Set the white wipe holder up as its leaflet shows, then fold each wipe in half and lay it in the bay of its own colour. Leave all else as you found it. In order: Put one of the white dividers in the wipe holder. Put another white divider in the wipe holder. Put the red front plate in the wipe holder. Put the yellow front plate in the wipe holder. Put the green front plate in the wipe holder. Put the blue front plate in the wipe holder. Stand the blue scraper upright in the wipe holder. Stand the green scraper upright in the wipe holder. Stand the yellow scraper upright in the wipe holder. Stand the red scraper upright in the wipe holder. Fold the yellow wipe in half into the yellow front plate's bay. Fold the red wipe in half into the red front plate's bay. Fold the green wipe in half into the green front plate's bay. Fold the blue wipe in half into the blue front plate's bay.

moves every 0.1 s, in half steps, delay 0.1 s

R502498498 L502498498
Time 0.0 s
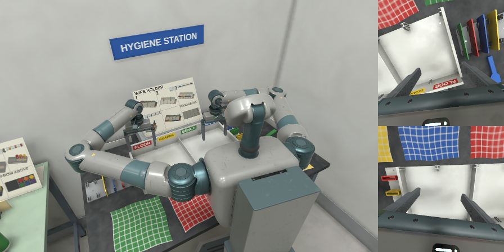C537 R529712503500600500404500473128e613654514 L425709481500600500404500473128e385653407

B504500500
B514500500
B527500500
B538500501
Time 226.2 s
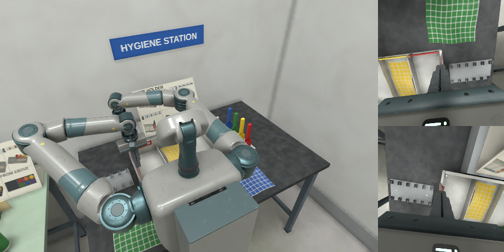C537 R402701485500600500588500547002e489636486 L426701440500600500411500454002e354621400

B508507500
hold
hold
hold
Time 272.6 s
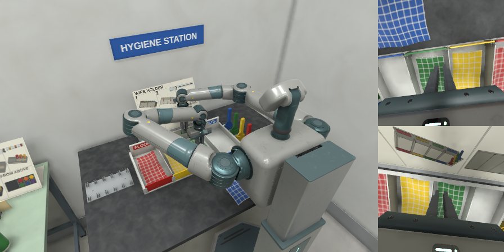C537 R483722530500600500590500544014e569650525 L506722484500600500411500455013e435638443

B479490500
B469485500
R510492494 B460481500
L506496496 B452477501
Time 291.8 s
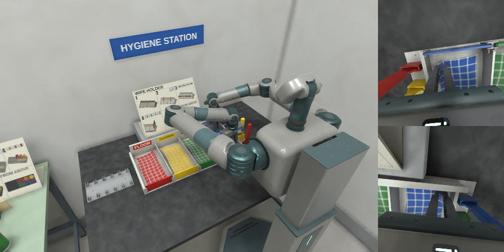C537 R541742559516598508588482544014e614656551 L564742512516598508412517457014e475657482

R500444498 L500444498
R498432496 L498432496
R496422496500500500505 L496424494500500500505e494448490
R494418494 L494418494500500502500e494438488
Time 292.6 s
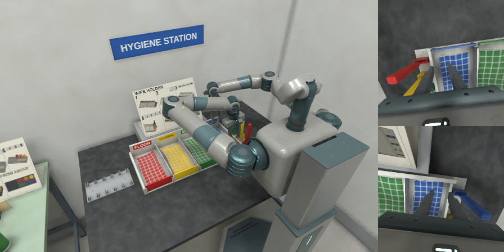C537 R539721557514599507589484544045e615645551 L562721511514599507411516456044e474641479

R473412475492500514529 L473412475492500514529
R473412475492500514500 L473412475492500514500
R475418475492500514522 L473418475492500514522
R477424477494500512500 L477424477492500514500e508442486
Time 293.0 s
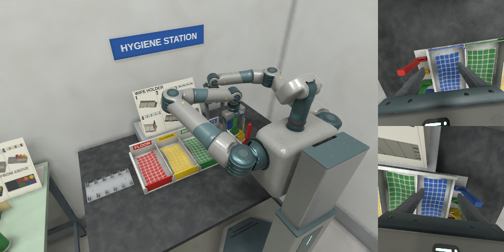C537 R535707554507600503589492544103e616639550 L558707508507600504411508456102e474630477

R481438480494500510503 L481440480494500510503e508450486
R488458486 L488458486496500508500e506466492
R494476492498500504500
hold
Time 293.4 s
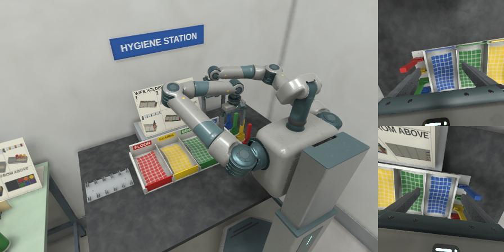C537 R532697551501600500590499544128e616634549 L554697505501600500410501456128e475622474

L500496498
hold
hold
hold
hold
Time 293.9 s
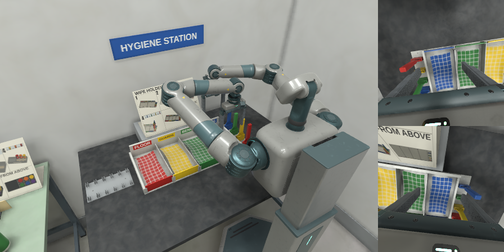C537 R531696551500600500590500544128e616634549 L554696504500600500410500456128e475621474

B495500500
B485500500
B474500500
B464500500
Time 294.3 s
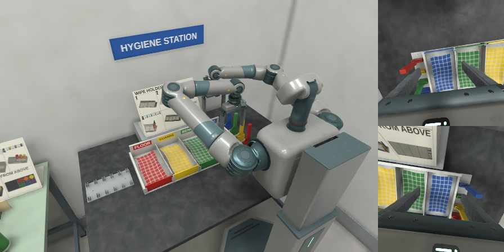C537 R532697548500600499590500544128e617634547 L555696502500600499410500456128e477621472

B454500500
B446500500
B440500500
B436500501
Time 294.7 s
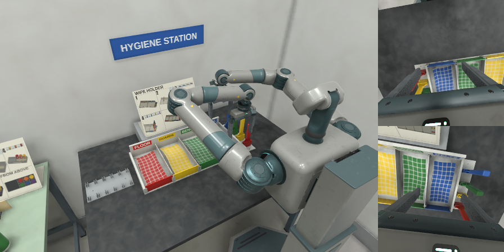C537 R542696529500600500590500544128e625633531 L564696482500600500410500456128e485620455

B433500501
B431500500
B431500500
B434500500
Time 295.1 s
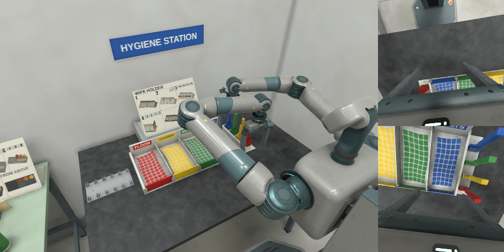C537 R554696503500600500590500544128e637633505 L577696457500600500410500456128e497621430

B438500500
B444500500
B451500501
B460500501
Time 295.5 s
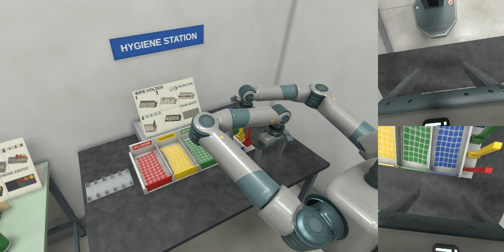C537 R565696480500600500590500544128e649634481 L588696433500600500410500455128e508621406

B469500500
B480500500
B490500500
hold
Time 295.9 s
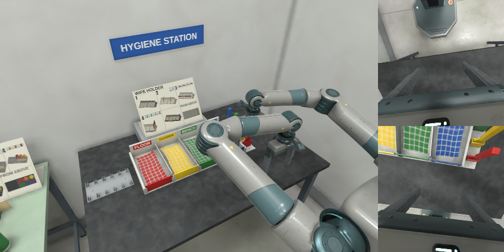C537 R570695469500600500589500545128e654634469 L593696423500600500411500455128e514621393

hold
hold
hold
hold
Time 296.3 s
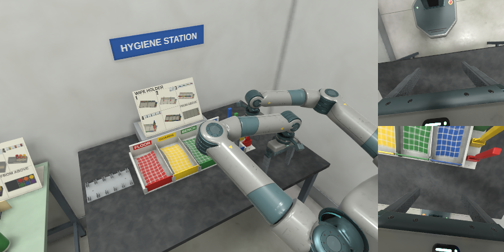C537 R570696469500600500589500545128e655634468 L592696423500600500411500455128e514621393

hold
hold
hold
hold
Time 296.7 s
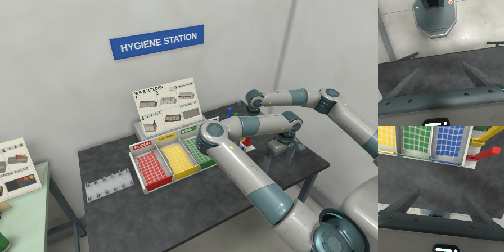C537 R570696469500600500589500545128e655634468 L593696423500600500410500455128e514621393

hold
hold
hold
hold
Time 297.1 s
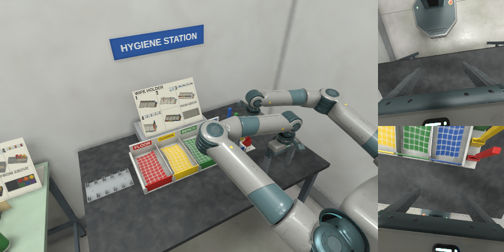C537 R570696469500600500589500545128e655634468 L593696423500600500411500455128e514621393

hold
hold
hold
hold
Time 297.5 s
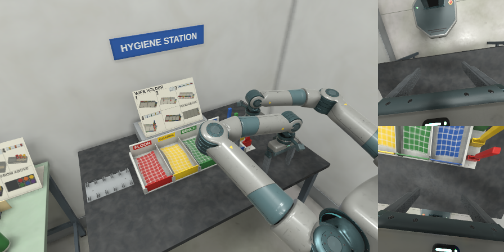C537 R570696469500600500589500545128e655634468 L593696423500600500411500455128e514621393

hold
hold
hold
hold
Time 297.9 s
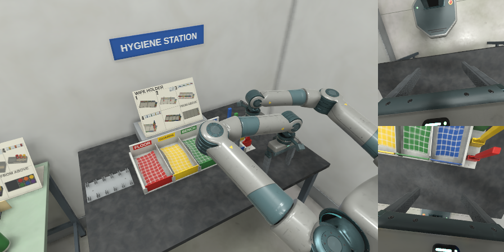C537 R570696469500600500589500545128e655634468 L593696423500600500411500455128e514621393

done
